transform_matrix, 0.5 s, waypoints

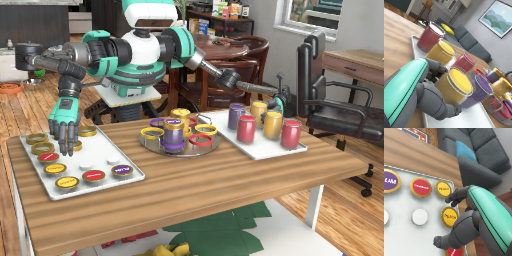R 585 -543 79, 1 0 -100, 79 -62 1, 73, tips 15 3 124, 24 91 126, 6 91 125, -10 40 66, -22 39 60. L 640 209 57, -26 -93 -24, -96 27 -1, 60, tips 16 -10 125, 21 -85 125, 4 -85 125, -13 -85 122, -27 -80 109. Base. Camera 1612 -965 580, -71 60 -37, 63 77 6
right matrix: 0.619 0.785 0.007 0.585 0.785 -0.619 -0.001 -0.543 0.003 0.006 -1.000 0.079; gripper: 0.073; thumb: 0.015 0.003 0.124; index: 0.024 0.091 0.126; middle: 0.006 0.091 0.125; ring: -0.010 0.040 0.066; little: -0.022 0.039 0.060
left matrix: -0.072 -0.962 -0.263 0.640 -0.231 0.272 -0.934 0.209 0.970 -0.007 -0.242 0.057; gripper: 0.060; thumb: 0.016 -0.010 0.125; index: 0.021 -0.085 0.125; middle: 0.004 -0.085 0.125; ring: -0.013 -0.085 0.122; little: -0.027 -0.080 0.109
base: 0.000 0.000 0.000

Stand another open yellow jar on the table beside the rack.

right matrix: 0.653 0.757 0.007 0.586 0.757 -0.653 -0.011 -0.599 -0.004 0.012 -1.000 0.063; index: 0.024 0.092 0.125; little: -0.021 0.039 0.060
left matrix: -0.069 -0.962 -0.263 0.640 -0.230 0.272 -0.934 0.209 0.971 -0.004 -0.240 0.057; gripper: 0.045; thumb: 0.018 -0.051 0.114; index: 0.021 -0.062 0.122; middle: 0.004 -0.071 0.123; ring: -0.012 -0.079 0.121
